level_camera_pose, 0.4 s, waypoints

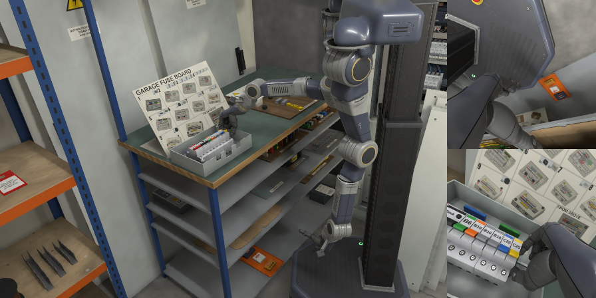R -57 699 1330, -17 97 -16, -73 -1 69, 12, tips 16 27 123, 16 65 125, 6 43 74, -10 40 66, -22 39 60. L 234 1103 1114, -59 37 72, -49 -87 5, 96, tips 15 12 123, 21 -106 124, 4 -106 125, -13 -107 122, -28 -104 102. Base. Camera 1616, -5 50 87, 99 10 0
R486675582483597484427499569012t500500500i500500500m500500500r500500500l500500500 L558776528441537572451413505096t500500500i500500500m500500500r500500500l500500500 B500500500

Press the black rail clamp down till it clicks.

R486678582485598484428500569003t500507499i500495499m501500495r500500495l502500495 L558776529441538572450413505096
